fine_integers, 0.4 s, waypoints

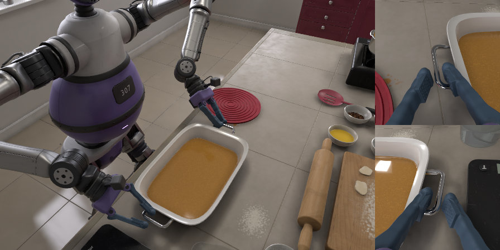R 579 -413 59, 77 21 -61, 0 -94 -33, 16. L 578 -6 61, 77 -21 -61, 0 -95 33, 16. Camera 863 -691 675, -39 65 -65, 86 51 0
57883,-41277,5934,-25640,1960,-11978,1620,57836,-609,6058,25676,2049,12016,1612

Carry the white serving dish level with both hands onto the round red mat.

58209,-41202,5337,-25790,1988,-11793,1617,58196,-703,5479,25725,2036,11999,1610
